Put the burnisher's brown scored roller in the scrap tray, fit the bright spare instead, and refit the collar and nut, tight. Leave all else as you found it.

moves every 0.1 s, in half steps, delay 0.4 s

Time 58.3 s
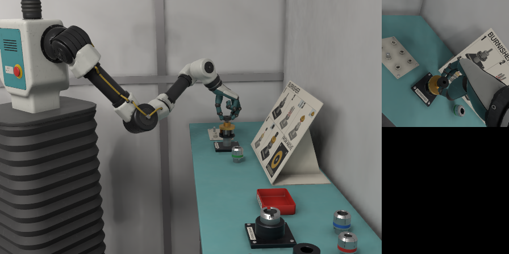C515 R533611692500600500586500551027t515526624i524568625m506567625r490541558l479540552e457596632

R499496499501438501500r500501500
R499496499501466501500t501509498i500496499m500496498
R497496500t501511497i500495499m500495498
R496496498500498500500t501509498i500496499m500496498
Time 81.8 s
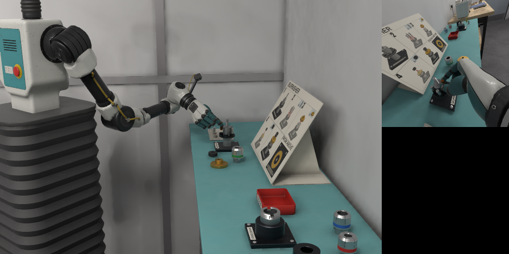C515 R526618691579561503504501400000t515537625i516558626m506544568r490541561l479540555e431602663

R505492462500500503500
R513490430500502503500
R518488406501504504500
R522488389501504504500
R523488382501504507500
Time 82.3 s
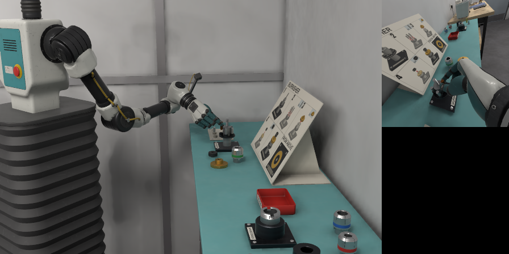C515 R527617688579562503504501400000t515537625i516558626m506544568r490541561l479540555e431603660

R526490379500506506500
R529492379500508506500
R531494381500508506500
R531494381500508506500
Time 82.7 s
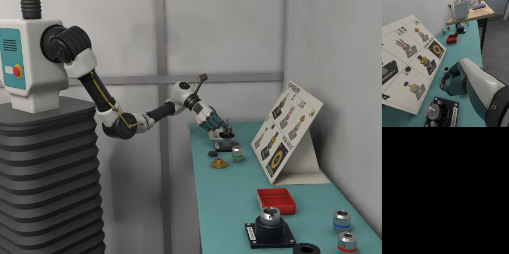C515 R531616668576565502501502400000t515537625i516558626m506544568r490541561l479540555e436607644

R531496381500508506500
R531500378498510504500
R531502381498510504500
R531504381498510507500
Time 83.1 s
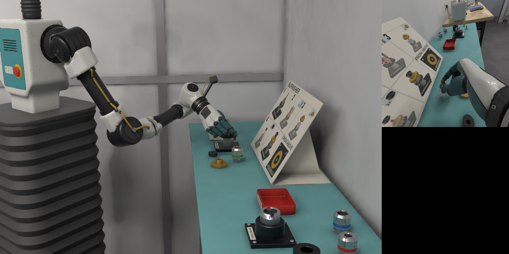C515 R538616644574567499497502400000t515537625i516558626m506544568r490541561l479540555e444606623

R532504379498510507500
R532506379498510507500
R531508381500510506500
R529510382501512507500
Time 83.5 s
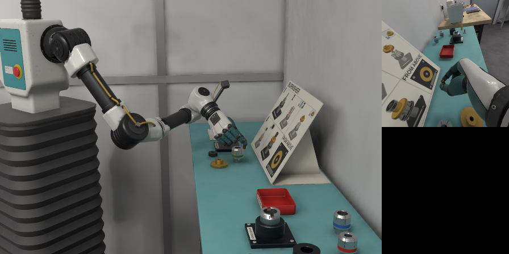C515 R544617621571570494491501400000t515537625i516558626m506544568r490541561l479540555e450597601

R528512381501512507500
R526514382501510510500
R525516380501508510500
R521516382501508510500t502506498m500500499r499501499l500500499
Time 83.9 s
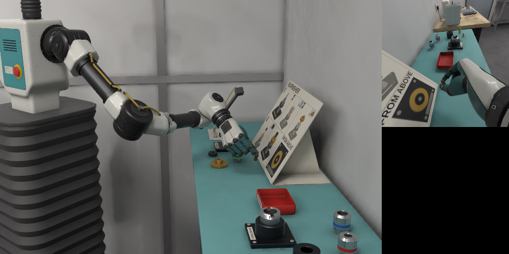C515 R551620596568573489484501401000t515537625i516558626m506544568r490541561l479540555e456581583

R516516389501508510500
R512516398501508510500
R507512422503506509500
R503508448
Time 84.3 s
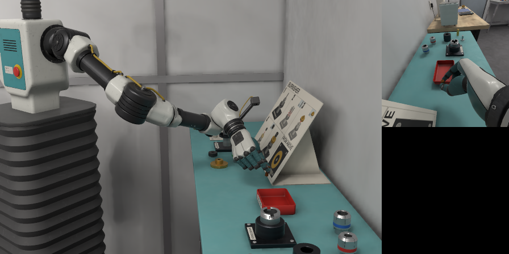C515 R556624573562577486478500403000t515537625i516558626m506544568r490541560l479540555e459568575

R499502476500500503500
R496498493
hold
hold
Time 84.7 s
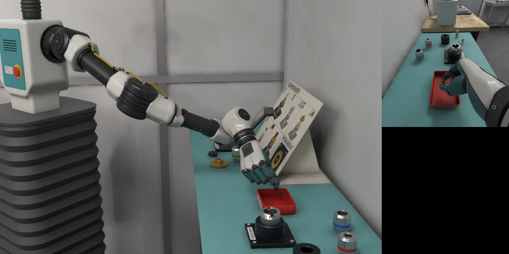C515 R558627556558580485474501404000t516537624i516558626m507544567r490542560l478540554e460566575

Rt500505498
hold
R494494503
hold
R496492504
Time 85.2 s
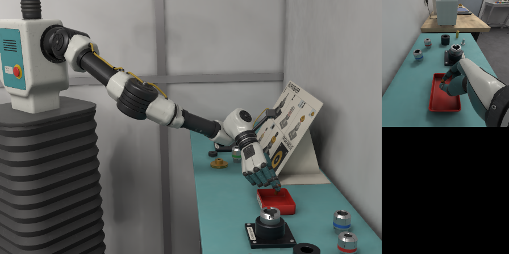C515 R558628555557581485474500403000t516537624i516558626m507544567r490542560l478540554e460567575

hold
hold
hold
R496508501
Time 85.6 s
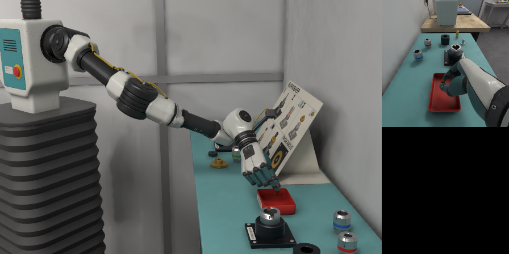C515 R558628555557581485474500403000t516537624i516558626m507544567r490542560l478540554e460566575

R496522501
R494532503
R498528504
R497522503
R496516504
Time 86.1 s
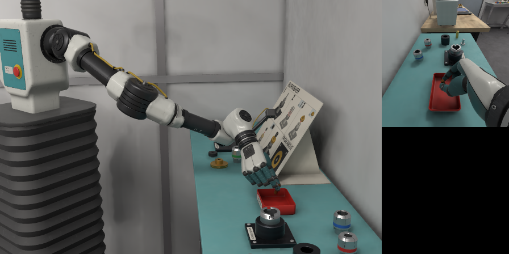C515 R558629555557581485474500403000t516537624i516558626m507544567r490542560l478540554e460570577

hold
hold
hold
hold
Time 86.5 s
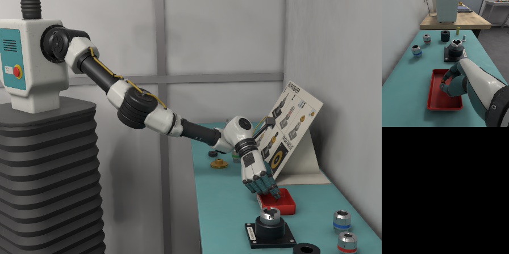C515 R558635556557581485474500403000t516537624i516558626m507544567r490542560l478540554e459576581

hold
Rt500503499i500497499
Rt500501500i500499500
Rt500498500i500502500
Rt500496500i500505500
Rt500493500i499507500m500500502r500500502l500500501
Ri499505500l500500502
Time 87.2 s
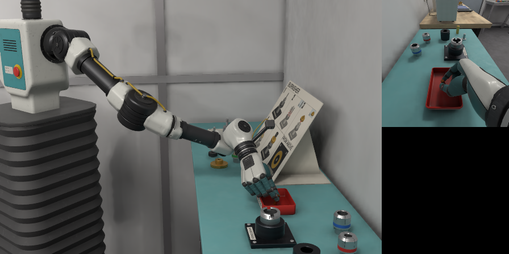C515 R558636556557581485474500403000t516536624i516558626m507544567r490542560l478540554e459576582

Rm500501503r500500503
Rm500500502l500500502
Rm500500502r500500502
Rm500500502r500500502l500500502
